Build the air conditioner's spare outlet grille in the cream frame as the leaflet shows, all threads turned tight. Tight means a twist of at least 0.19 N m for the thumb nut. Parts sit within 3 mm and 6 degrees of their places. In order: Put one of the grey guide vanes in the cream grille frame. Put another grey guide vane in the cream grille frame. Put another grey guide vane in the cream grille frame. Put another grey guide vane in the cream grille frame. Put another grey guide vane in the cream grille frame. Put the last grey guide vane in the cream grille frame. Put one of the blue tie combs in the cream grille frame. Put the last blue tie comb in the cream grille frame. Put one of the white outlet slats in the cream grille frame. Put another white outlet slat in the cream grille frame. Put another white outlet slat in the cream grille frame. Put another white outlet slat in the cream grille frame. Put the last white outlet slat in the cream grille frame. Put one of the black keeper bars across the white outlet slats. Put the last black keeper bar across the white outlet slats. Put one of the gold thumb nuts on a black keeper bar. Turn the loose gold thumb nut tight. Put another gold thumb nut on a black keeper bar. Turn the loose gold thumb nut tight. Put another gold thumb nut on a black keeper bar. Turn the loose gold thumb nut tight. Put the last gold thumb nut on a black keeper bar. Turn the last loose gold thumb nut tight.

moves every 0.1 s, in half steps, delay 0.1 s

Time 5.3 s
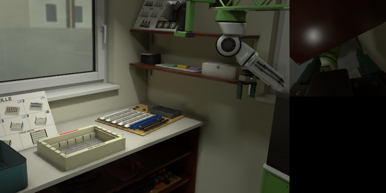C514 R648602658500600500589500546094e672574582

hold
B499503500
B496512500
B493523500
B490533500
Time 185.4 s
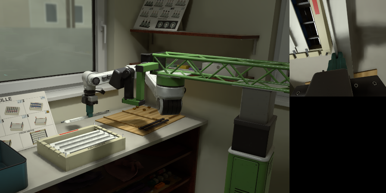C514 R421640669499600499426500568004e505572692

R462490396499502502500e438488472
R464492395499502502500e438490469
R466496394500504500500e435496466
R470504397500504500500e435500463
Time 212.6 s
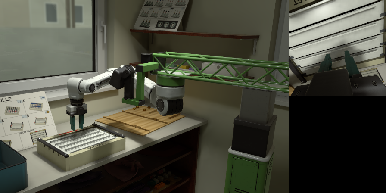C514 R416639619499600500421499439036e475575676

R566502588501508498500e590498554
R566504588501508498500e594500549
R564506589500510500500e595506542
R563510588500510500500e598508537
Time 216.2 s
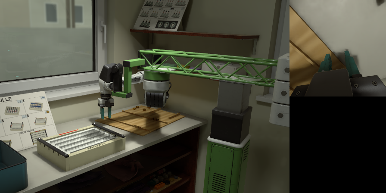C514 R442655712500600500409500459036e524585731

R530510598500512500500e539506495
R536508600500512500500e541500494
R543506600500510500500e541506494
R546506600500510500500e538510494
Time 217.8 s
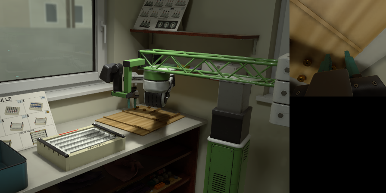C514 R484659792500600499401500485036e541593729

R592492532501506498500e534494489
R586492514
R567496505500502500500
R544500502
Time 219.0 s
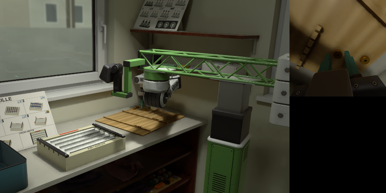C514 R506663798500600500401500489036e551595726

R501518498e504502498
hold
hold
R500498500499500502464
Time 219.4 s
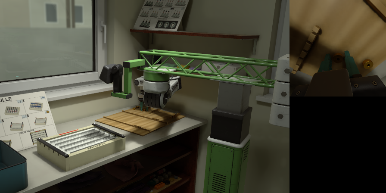C514 R506666798500600501401500489036e551597725

hold
R500500500500500500500
hold
hold
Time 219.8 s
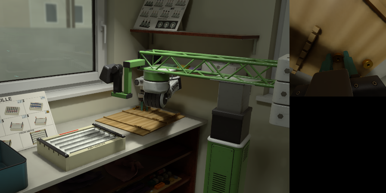C514 R506666798500600501401500489026e551597726

R500498500
hold
hold
R497490498
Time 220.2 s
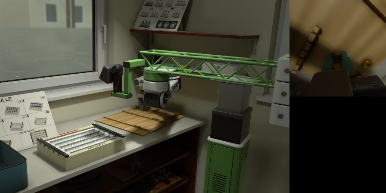C514 R506666798500600501401500489023e551597726

R490482497
R467478490500498500500e489480504
R444482481500494500500
R420484472500492500500
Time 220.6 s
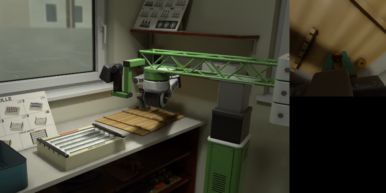C514 R501663797500600501401500488023e550595726

R406488464500490500500
R406484448500488500500e473486509
R412484430500486500500e483482505
R419486418499484502500e490482503
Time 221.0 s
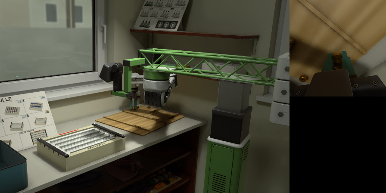C514 R483660788500600501402500480023e545592728

R424486412499482502500e490484503
R431486410500484500500e492484501
R435488405498484499500e489486501
R436486403497484500500e482486504
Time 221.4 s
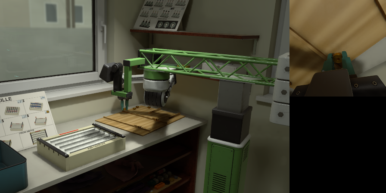C514 R467657769500600501405501468023e543589728

R437486402499482502500
R439488403500482500500
R440488402500482500500e467490507
R441488400498484499500e458488508
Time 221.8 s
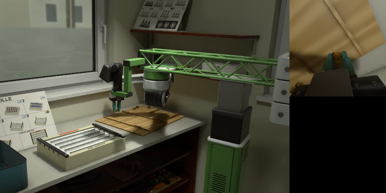C514 R456655751500600501409500458023e539587729

R443486398498484499500e455490508
R443488398499482502500e449486506
R444488400499482502500
R446488398500482500500
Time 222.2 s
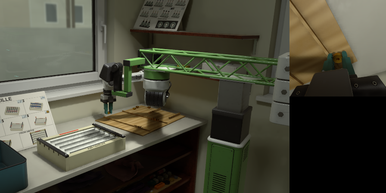C514 R442652727500600501416500445023e529584730

R446488398500482500500
R446488398500484500500e422490499
R446488398497484500500e415486494
R444488397497482500500e411490490
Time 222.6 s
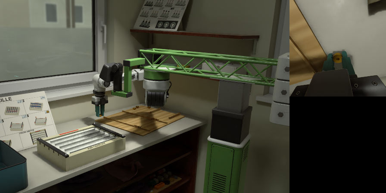C514 R431650705500600501424501435023e514582731

R443488398500482500500e410494488
R444488400500482500500e404494480
R444488400500484500500e403494474
R443488398499484502500e401498467
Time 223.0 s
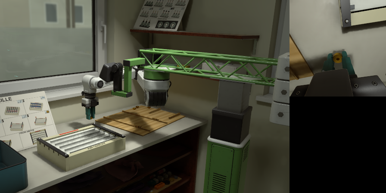C514 R419648684500600501433501426023e495580728

R443488398499482502500e403496461
R444488400499482502500e404498454
R443488401500484500500e404496447
R441488400500484500500e406498441
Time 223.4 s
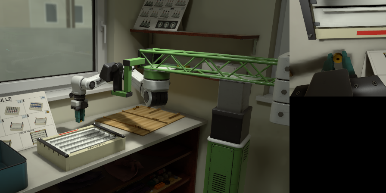C514 R407645662500600500443500418023e474579720

R440488402500482500500e410496434
R440490402499482502500e417502431
R437488402499484502500e418500423
R436488403499484502500e422504418
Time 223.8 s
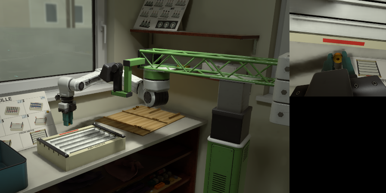C514 R394643641500600500453500412023e455579706

R435490405500482500500e427504412
R432492408500482500500e432510408
R430494408500484503500e437508402
R432498413500486503500e446514404
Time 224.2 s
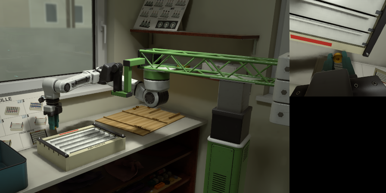C514 R382641623501600500464500407023e439580687

R438504420499486502500e455516408
R454512443499488502500e469514430
R473518466
R488514486
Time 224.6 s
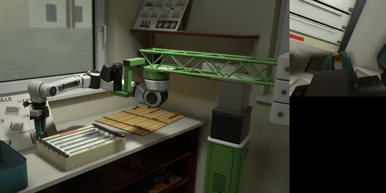C514 R369643606500600500474500404023e430583668

hold
hold
hold
hold
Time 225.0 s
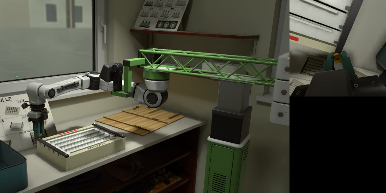C514 R368644605499600500474500404023e429584666

R500500500500498500500
R500504500
R500508500
R500508500
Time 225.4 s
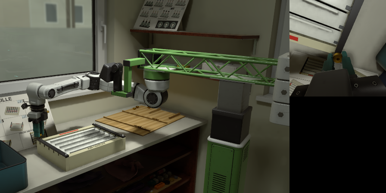C514 R368645605500600500474500403023e429584666

R500508500
R500508500
R500508500
R500506500
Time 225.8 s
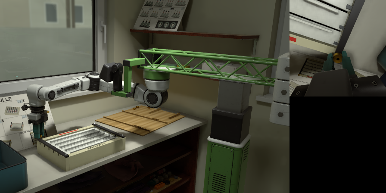C514 R367647605499600500474500403023e429586666

hold
hold
R500500500500546500500
R500502500500592500500e500492497
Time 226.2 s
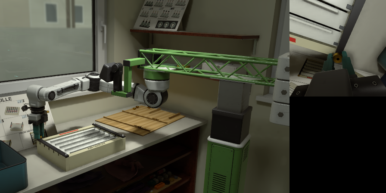C514 R368647605500600500471500404023e428586666

R500502500500612500500
R500502500500612500500e499486494
R500502500500612500500
R500502500500612500500e503490500
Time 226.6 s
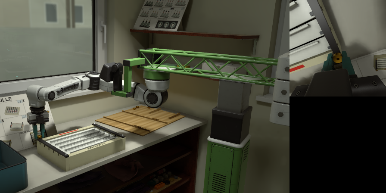C514 R368647605500600500417500445023e429584666

R500502500500614500500e502484497
R500502500500614500500
R500502500500612500500e502486497
R500502500500612500500
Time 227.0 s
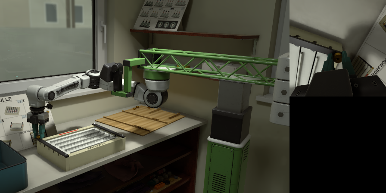C514 R368648605500600500406500533023e429581665

R500502500500614500500e502486497
R500502500499614502500
R500502500499612502500e502482497
R500502500500612500500
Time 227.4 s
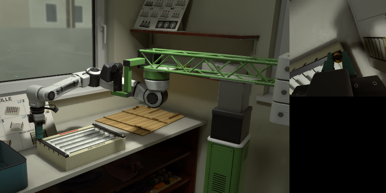C514 R368648605500600500460500592023e429578664

R500502500500614500500e502480491
R500502500500614500500
R500502500500612500500e503480492
R500502500499612502500
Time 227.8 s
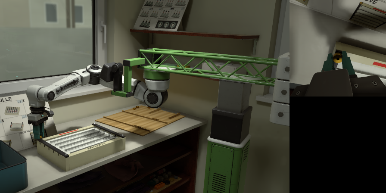C514 R368648605500600500540500592023e430575663

R500502500499612502500e505476491
R500502500500614500500
R500502500500614500500e503480487
R500502500500606500500
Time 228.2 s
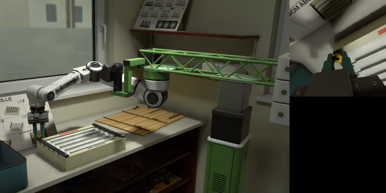C514 R368648605500600500594500533023e430570661

R500502500500566500500
R500502500500526500500
hold
hold
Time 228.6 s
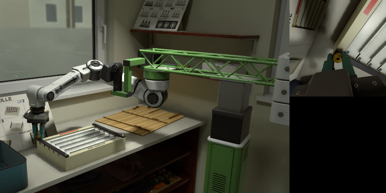C514 R368648605500600500600500493023e431568659

R500500500500500500500
hold
hold
hold
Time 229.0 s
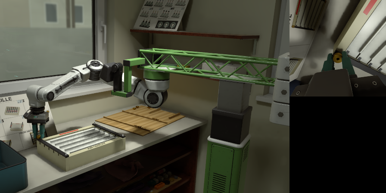C514 R368648605500600500600500492023e431568659

R500500500500500500500
hold
hold
hold
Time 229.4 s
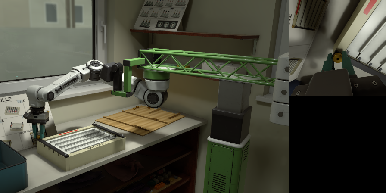C514 R368648605500600500600500492023e431568659

R500500500500500500510
R500500500500500500508
hold
hold
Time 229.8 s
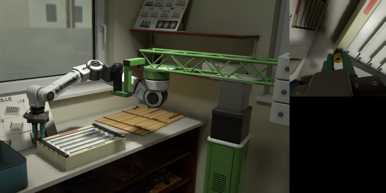C514 R368648605500600500600500492029e431568659

hold
R500498500500470500500
R500500500500424500500e497518510
R500502500500396500500
